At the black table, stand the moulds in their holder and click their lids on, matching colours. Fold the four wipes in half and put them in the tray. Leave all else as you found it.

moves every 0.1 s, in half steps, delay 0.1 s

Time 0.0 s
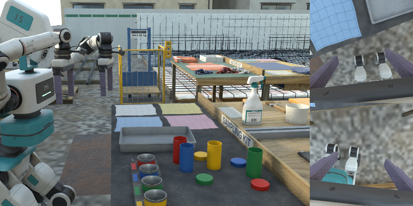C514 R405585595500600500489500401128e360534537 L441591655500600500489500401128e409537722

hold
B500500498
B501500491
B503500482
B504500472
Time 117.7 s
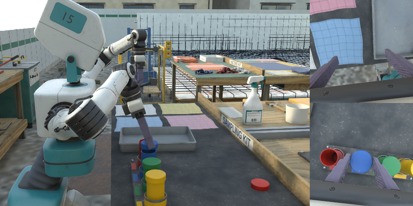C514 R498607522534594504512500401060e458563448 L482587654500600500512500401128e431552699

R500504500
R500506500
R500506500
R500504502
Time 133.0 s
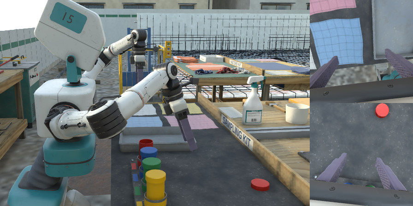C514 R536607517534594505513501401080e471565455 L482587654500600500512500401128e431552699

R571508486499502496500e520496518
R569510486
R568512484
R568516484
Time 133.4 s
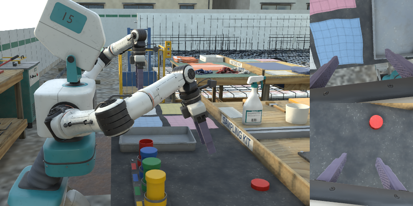C514 R551609514535594504512500401080e476565460 L482587654500600500512500401128e431552699

R567516487501500496500
R565516487
R565518487
R566520491
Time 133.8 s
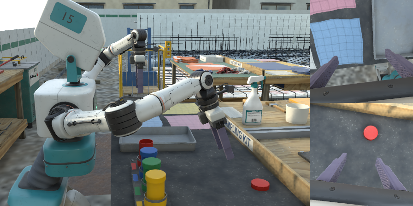C514 R565612511536593505512501401080e481567465 L482587654500600500512500401128e431552699

R562522492500500498500
R560526494
R558530495
R554534495
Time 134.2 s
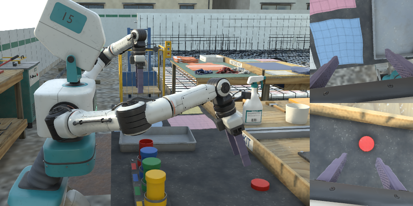C514 R578618510536593505512501401080e488569473 L482587654500600500512500401128e431552699

R548534495
R538530497
R530524498
R522516500
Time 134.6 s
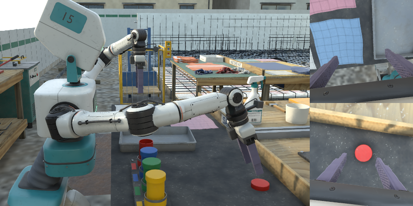C514 R587625509536593505512500401080e492573480 L482587654500600500512500401128e431552699

R515512501500500498500
R508506500
hold
hold
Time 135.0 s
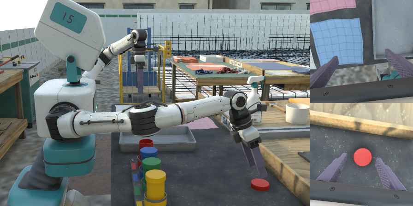C514 R589627509537593505513500401080e493574482 L482587654500600500512500401128e431552699

hold
R502502498
R504506497
R504510499
R504510499
R504510497498500502497
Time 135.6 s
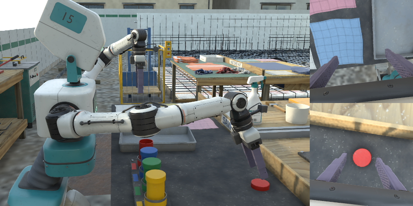C514 R590628509537593505512500401080e494574482 L482587654500600500512500401128e431552699

R504510497498500502497
R504510499
R504510499
R506510499
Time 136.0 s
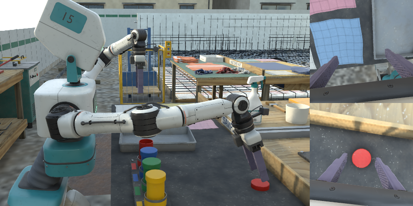C514 R591630509536593504512500401077e495575484 L482587654500600500512500401128e431552699

R506512499
R504512499
R502510500500502500500
R502510500
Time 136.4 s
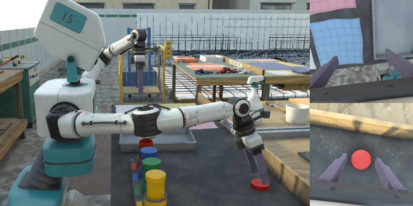C514 R592633508536593504512500401077e495577485 L482587654500600500512500401128e431552699

R504510499
R504512499
R502512500
R502510500
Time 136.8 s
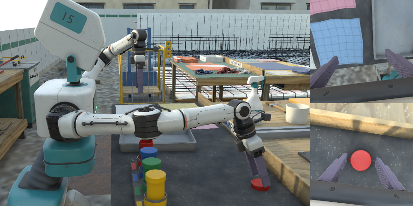C514 R592635508536593504512500401077e496578486 L482587654500600500512500401128e431552699

R502510500
R502512502500500500497
R502512502
R502510500
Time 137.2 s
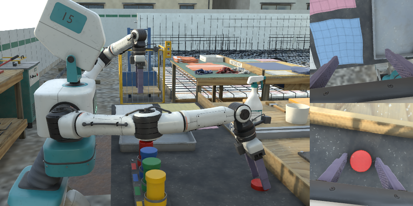C514 R593637508536593504512500401077e496579486 L482587654500600500512500401128e431552699

R502508500
hold
hold
hold
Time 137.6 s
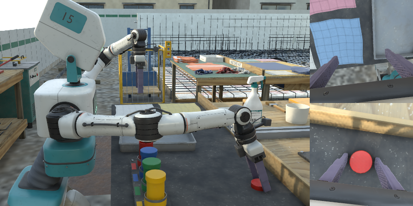C514 R593639508536593504512500401074e496579487 L482587654500600500512500401128e431552699

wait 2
R500500500500500500492
hold
R500500500500500502492
hold
R500500500500500500492
hold
R500500498500500500492
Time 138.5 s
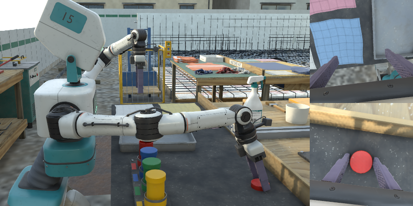C514 R593639508536593504512500401066e496579487 L482587654500600500512500401128e431552699

hold
hold
R500500502500500500492
hold
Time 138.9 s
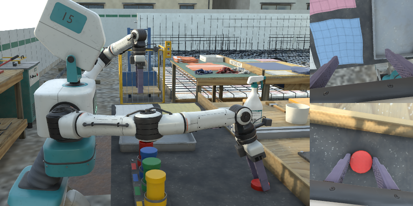C514 R593639508536593504512500401060e496579487 L482587654500600500512500401128e431552699

R500500500500500500492
hold
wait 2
R493490504
R487478505
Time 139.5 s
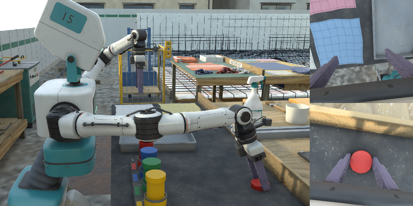C514 R593639508535593504512500401060e496579486 L482587654500600500512500401128e431552699

R481468508
R476464511
R468460514e485472474
R462456516e482468473
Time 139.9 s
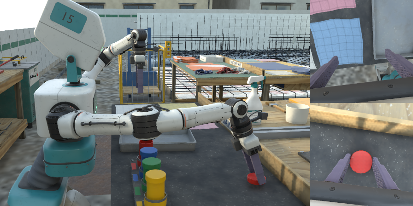C514 R588632510536593504512500401060e493574481 L482587654500600500512500401128e431552699

R459458518
R455466521
R452468524
R448470525
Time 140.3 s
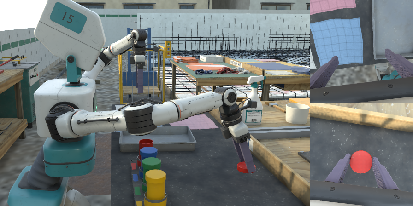C514 R579623515536593504512500401060e489569475 L482587654500600500512500401128e431552699

R446470527
R445474529
R443474532
R441476530
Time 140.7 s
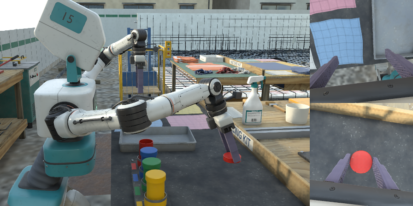C514 R567617521536593504512500401060e485566470 L482587654500600500512500401128e431552699

R439476532
R439478532
R439480532
R439480530
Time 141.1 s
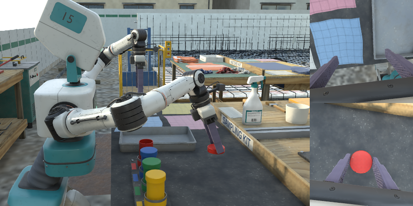C514 R554612528536593504512500401060e482564468 L482587654500600500512500401128e431552699

R436484529
R436486529e489482496
R436488529e489480498
R434490527
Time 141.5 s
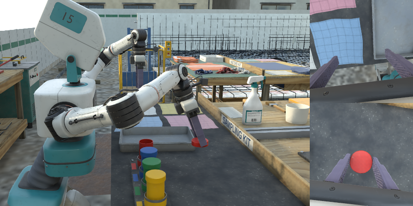C514 R540608534536593504511500401060e480560466 L482587654500600500512500401128e431552699

R436492525
R435494523
R437498521
R436498519
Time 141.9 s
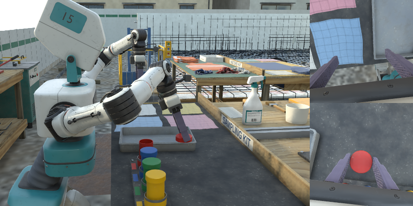C514 R526607539536593504512500401060e478558466 L482587654500600500512500401128e431552699

R436500517
R434502515
R434502515e490482502
R437500512
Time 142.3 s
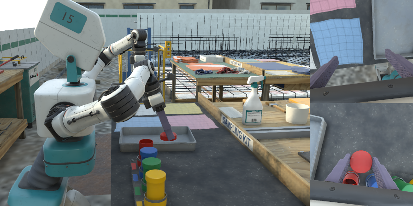C514 R511607543536593504512500401060e477555466 L482587654500600500512500401128e431552699

R443502509
R449504508
R456504507
R466502505
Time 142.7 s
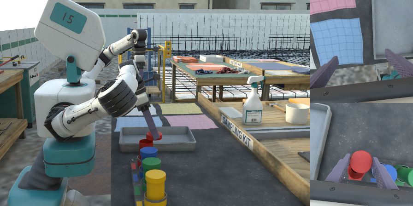C514 R499607545536593504512500401060e476552467 L482587654500600500512500401128e431552699

R474502503
R482502503
R492500502
R498500500
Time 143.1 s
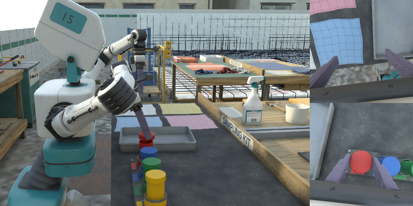C514 R495608545536593504512500401060e475552467 L482587654500600500512500401128e431552699

hold
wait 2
R502504500
R502506502
R502506502
